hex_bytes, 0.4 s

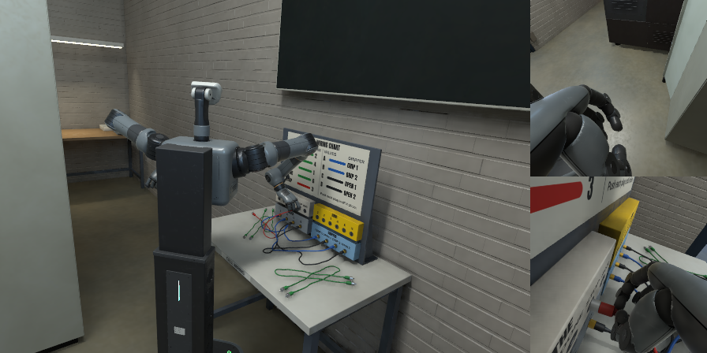R 194 663 1678, 29 94 18, 53 0 -85, 0, tips 18 45 107, 25 59 109, 6 45 64, -13 42 57. L -587 583 1724, -39 87 32, 24 -24 94, 8, tips 17 -29 107, 25 -64 108, 6 -43 74, -13 -40 67. Base. Camera 807, 2 27 96, 100 -6 0

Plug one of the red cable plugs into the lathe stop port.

7E67FC7F2800800800FFF800800800800800800800800800800800800800800800800800800EA5800800800800800800800800800800800800800800800
